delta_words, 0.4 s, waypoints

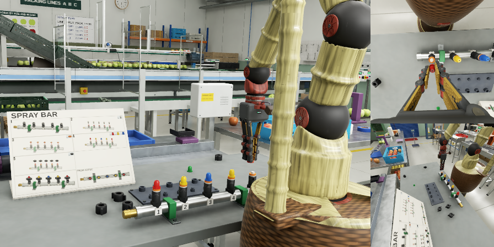R 236 326 1242, 0 100 0, -87 0 -49, 15. Base. Camera 1337, 1 18 98, 100 -4 0

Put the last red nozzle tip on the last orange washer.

R down 9 away 1 tipaway 0 close 15 B500500500
